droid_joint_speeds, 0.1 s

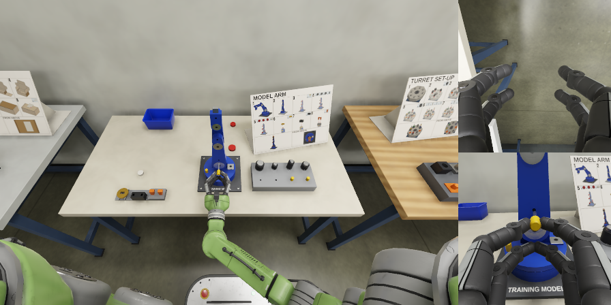R joints -53 -12 15 75 65 64 -3, 513 42 123, 100 -2 -1, -2 -100 0, 7, tips 18 -10 146, 18 13 146, -18 4 146, -18 -5 145. L joints 75 -16 86 43 117 151 42, 186 604 202, 0 -1 -100, -100 0 0, 58, tips 18 37 146, 18 -37 147, -18 -37 147, -18 37 147. Torso joints 664. Base. Head 0 52. Camera 107 3 804, 61 -1 -79, -1 -100 0

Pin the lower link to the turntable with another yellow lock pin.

[0.03, 0.02, -0.01, -0.03, -0.01, -0.03, 0.04, 1.00, 0.000, 0.000, 0.000, 0.000, 0.000, 0.000, 0.000, 0.000, 0.000, 0.000, 0.000, 0.000, 0.00, 0.01, -0.01, 0.00, 0.00, 0.00, 0.00, 0.54, 0.000, 0.000, 0.000, 0.000, 0.000, 0.000, 0.000, 0.000, 0.000, 0.000, 0.000, 0.000, 0.000, 0.000, 0.000, 0.00, 0.00, 0.00]
